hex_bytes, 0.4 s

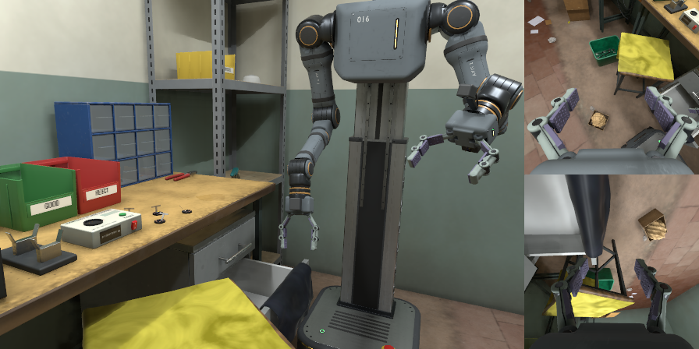R 113 409 999, -3 94 -34, 91 -11 -39, 79. L 331 119 656, -66 64 -39, -59 -10 80, 106. Camera 1058, 0 19 98, 100 -1 0

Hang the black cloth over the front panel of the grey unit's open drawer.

7327607218517D47C63FC800800800800800800000
